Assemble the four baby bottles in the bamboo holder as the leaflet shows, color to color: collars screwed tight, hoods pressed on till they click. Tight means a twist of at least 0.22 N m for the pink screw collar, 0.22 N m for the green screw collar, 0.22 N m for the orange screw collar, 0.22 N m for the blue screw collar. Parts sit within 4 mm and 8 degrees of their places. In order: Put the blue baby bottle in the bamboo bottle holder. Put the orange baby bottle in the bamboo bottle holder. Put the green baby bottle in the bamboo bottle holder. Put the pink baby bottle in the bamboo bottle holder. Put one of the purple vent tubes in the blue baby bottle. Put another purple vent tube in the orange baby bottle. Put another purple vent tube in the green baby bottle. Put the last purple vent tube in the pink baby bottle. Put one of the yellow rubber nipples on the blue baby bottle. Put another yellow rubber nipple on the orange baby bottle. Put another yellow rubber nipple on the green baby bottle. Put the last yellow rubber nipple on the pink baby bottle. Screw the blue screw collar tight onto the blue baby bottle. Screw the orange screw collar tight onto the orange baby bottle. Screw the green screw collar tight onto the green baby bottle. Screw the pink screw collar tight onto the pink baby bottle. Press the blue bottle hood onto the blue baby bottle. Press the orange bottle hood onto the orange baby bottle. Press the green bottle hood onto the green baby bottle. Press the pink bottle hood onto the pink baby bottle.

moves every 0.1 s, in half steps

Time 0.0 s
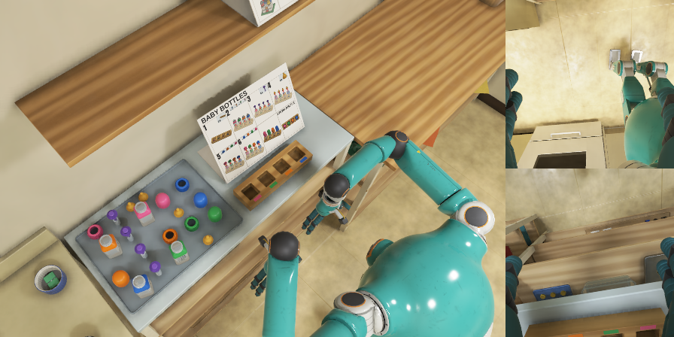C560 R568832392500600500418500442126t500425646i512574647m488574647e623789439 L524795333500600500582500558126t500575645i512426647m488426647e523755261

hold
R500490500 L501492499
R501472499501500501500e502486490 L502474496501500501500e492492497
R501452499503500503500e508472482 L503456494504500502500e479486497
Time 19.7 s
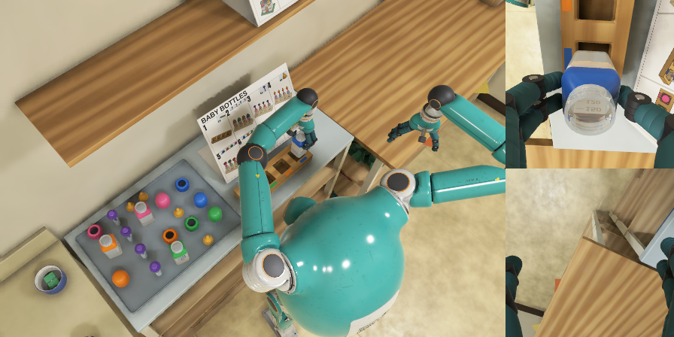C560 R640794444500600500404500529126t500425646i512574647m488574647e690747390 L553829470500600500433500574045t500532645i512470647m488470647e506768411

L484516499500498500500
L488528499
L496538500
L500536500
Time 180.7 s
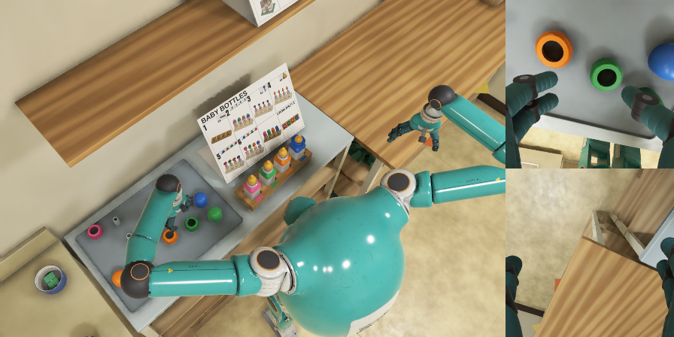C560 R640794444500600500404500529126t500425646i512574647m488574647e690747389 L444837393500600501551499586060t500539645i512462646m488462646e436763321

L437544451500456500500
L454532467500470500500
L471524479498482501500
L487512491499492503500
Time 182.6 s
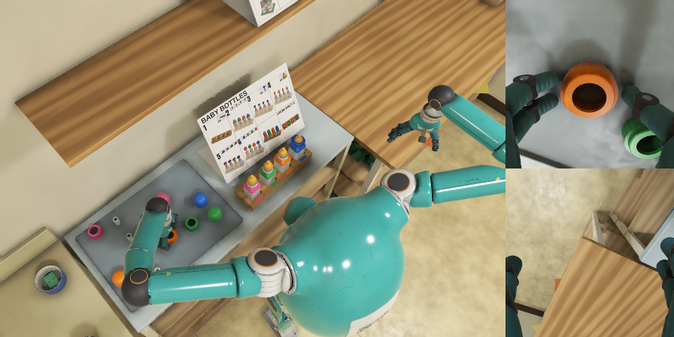C560 R640794444500600500404500529126t500425646i512574647m488574647e690747390 L435858386500600501532499595059t500539645i512463646m488462646e435769317

hold
Lt500495500i500505500m500505500
Lt500495500i500505500m500504500
Li500505500m500504500
Lt500501500i500499500m500500501
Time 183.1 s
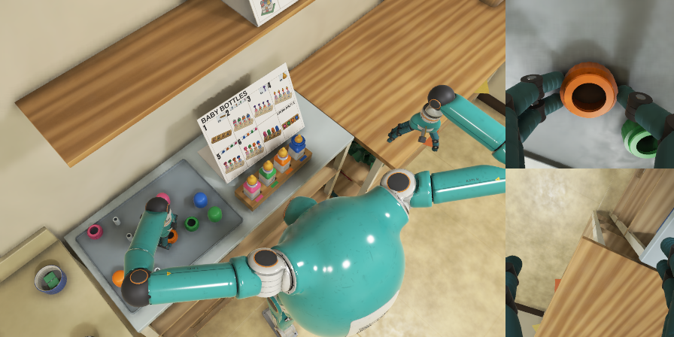C560 R640794444500600500404500529126t500425646i512574647m488574647e690747390 L435858386500600501532499595047t500533645i512469647m488468646e435769317

Lt500490498i500507499m500507499
Lt500480495i500515497m500514497
Lt500472490i500522494m500521494
Lt500474491
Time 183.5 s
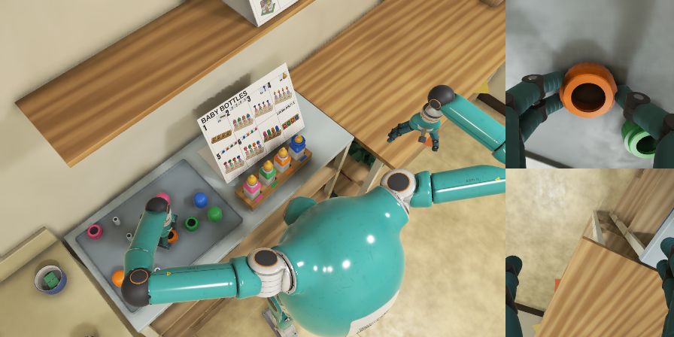C560 R640794444500600500404500529126t500425646i512574647m488574647e690747390 L435858386500600501532499595044t500530645i512470647m488469646e435769317

L500496500t500473490i500523493m500522494
L500482500t500474491
L504462503
L513440509500496500500
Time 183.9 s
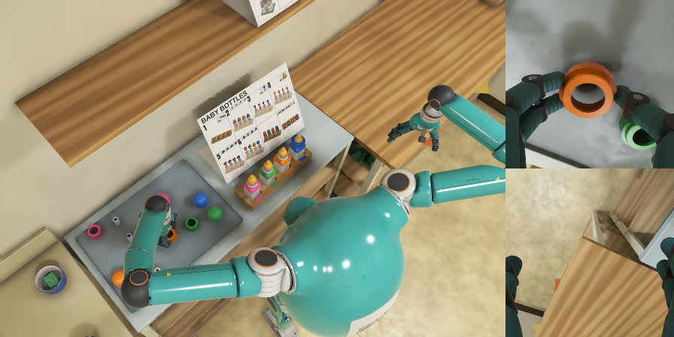C560 R640794444500600500404500529126t500425646i512574647m488574647e690747390 L435854387500600501532499595043t500530645i512470646m488470646e436768316

L528428520500490500500
L554430540500482500500e499478525
L579438559499476498500
L589442565499474498500
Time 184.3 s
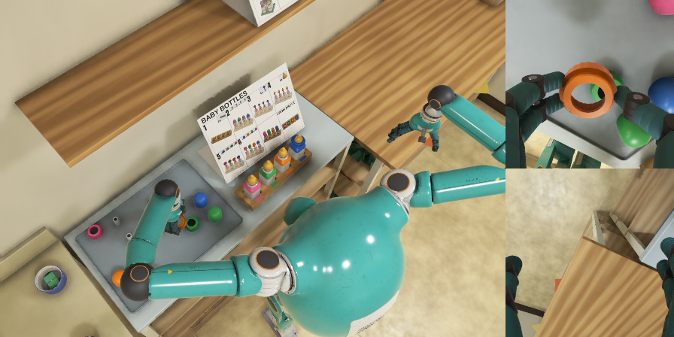C560 R640794444500600500404501529126t500425646i512574647m488574647e690747390 L446839394500600501519499598043t500530645i512470646m488470646e436763321

L592440568500472500500
L595438568500470500500
L594440567499470498500e508480592
L594440567499470498500e517474597
